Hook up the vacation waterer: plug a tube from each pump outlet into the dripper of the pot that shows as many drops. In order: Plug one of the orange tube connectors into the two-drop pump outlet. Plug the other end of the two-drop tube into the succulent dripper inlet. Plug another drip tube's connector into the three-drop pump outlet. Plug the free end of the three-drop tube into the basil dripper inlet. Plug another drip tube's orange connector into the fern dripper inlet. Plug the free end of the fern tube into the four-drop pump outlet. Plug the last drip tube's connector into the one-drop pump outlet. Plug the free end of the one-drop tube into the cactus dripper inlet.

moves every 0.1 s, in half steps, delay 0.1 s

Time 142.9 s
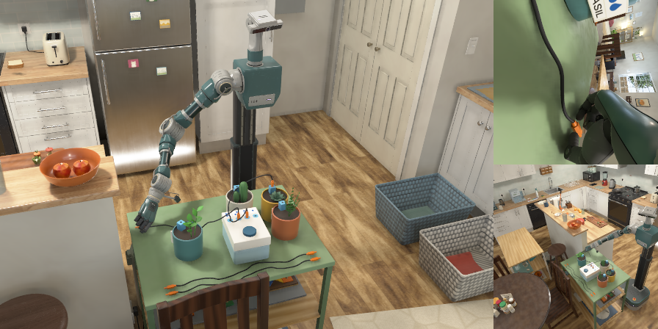C532 R389840657441580491515499401011t517528606i518566607m506543574r490540566l479539560e415772763

Rt501503500i500498500
Rt500505500i500495500
hold
Ri500495500
R500502506i500495500
hold
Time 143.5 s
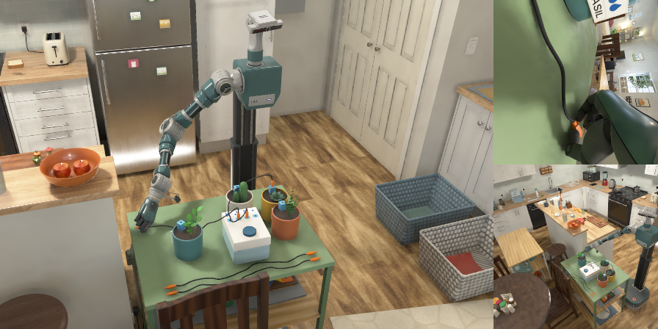C532 R389840657441580491515499401005t517533606i518562607m506543574r490540566l479539560e416772763

Rt500502500i500496500
Ri500495500
Rt501500500i500500501
Rt501501499i501498499l500500499
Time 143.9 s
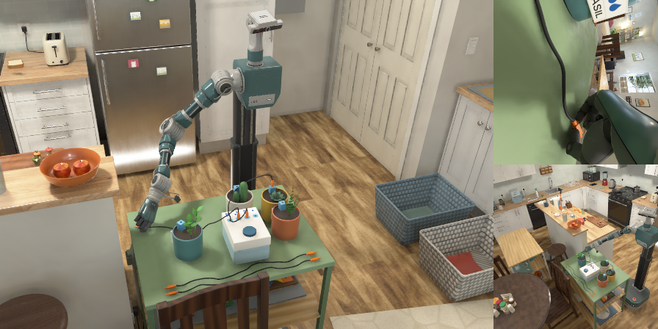C532 R389840657441580491515499401002t517534606i518559608m506543574r490540566l479539560e415772763

Rt501504497i501496497m500500497r500500497l500500498
Rt501506496i501493496l501500497
Rt501506497i501494497m500500497r500500497
R502502504t501507498i501493498m500500497r500500497l501501497
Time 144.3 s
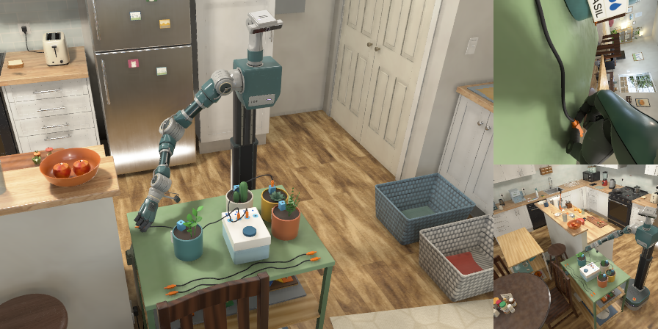C532 R389840657441580491515499401001t517534605i519558607m506543572r490540564l479539558e415772763

Rm500500497r500500497
Rt501507497m500500497l500500498
Rm500500497r500500497l500500498
R500502504t502510495i502491495m500500497l500500498
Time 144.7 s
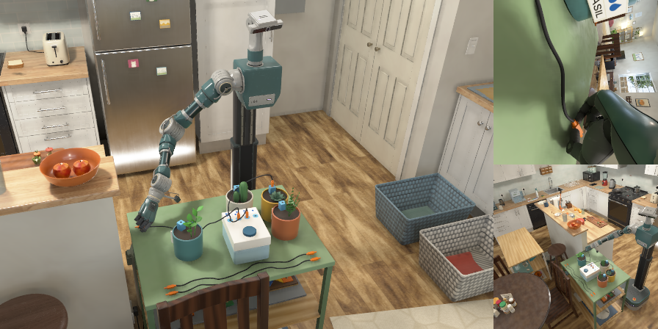C532 R389840657441580491515499401001t517534606i518558607m506543568r490540560l479539555e415772763

R500492504502502496500t503519489i504483489r500501498l500501499
R500482504503504490500t504528480i506476481m500501498l500501499
R502470502501506486500t504527481i505477482m500501498l500501499
R504464498501508480500t503524484i505479485m500501497r499501498l500501498
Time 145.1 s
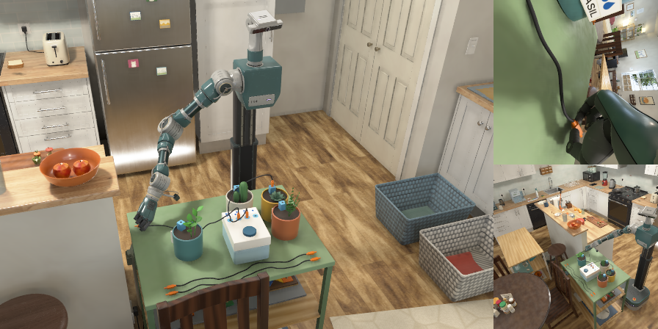C532 R389837658446584493512500401001t518535607i518558607m506544565r490541558l479540553e413769763

R508462494501512476500t503520487i504482488r500501497
R512462493502512472500t502515490i503485491m500501497l500501498
R519460491502512468500t502514491i503486492m500501499r500501499
R521458489502514464500r499502500
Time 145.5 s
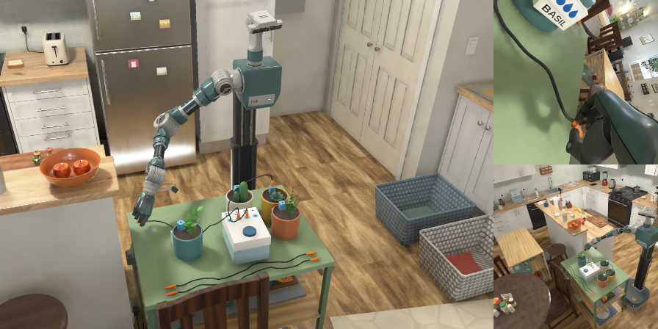C532 R391830656461592498504499400002t518535607i518558608m506545562r490541555l478541550e410765761

R521460487500516464500
R521462487498516466500
R521464489498514466500
R523464489496514464500
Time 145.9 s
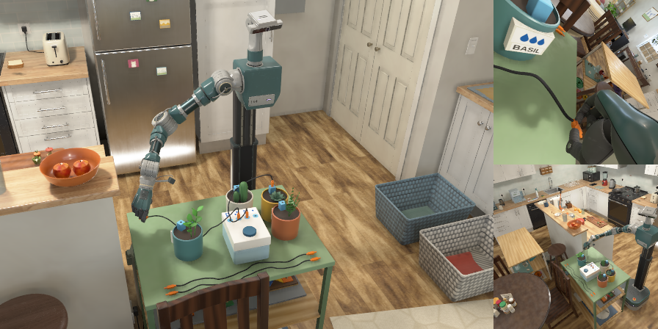C532 R397822653490599501491500400002t518535607i518558608m506546562r490543556l478542550e408761758

R523464489494514464500
R523466489494516466500
R525464489494516466500
R527462487494514466500
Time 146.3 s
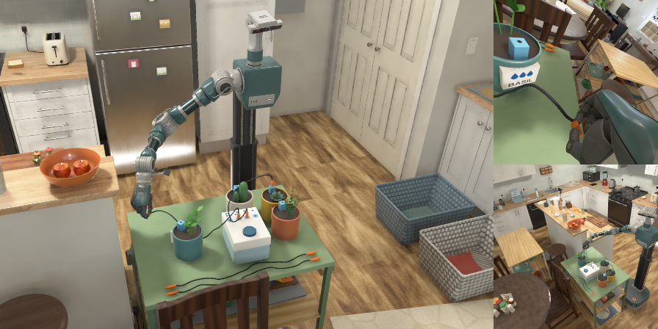C532 R402815650513599497481500402002t518535607i518558608m506546562r490543556l478542550e409762757

R527460487492514465500
R529460488490514465500
R531460488490514465500
R531456486488516467500
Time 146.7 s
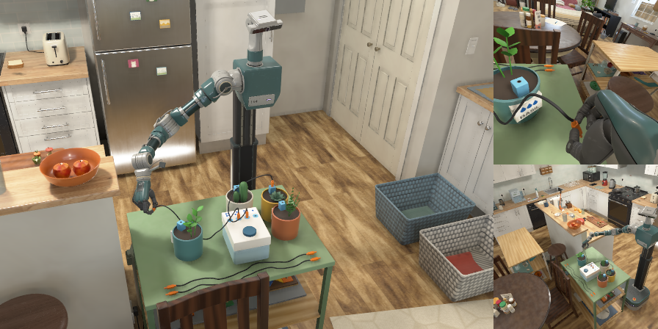C532 R410805645541590487469500405002t518535607i518558608m506546562r490543556l478542550e411765757

R535454484488516467500e510514501
R537452484488514467500
R539450482486514469500
R541450482484514469500
